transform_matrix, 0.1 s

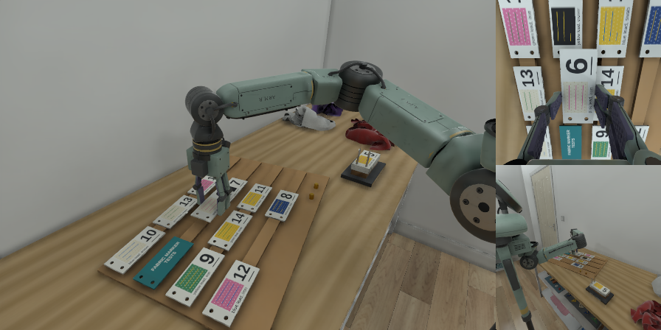R 729 167 72, 1 0 -100, -96 -29 -1, 55. Base. Camera 296 501 479, 59 -64 -49, -73 -68 0
matrix: 0.288 -0.957 0.009 0.729 -0.957 -0.288 -0.001 0.167 0.004 -0.009 -1.000 0.072; gripper: 0.055
base: 0.000 0.000 0.000

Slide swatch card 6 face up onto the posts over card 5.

matrix: 0.263 -0.965 0.001 0.709 -0.965 -0.263 0.000 0.113 0.000 -0.001 -1.000 0.086; gripper: 0.047
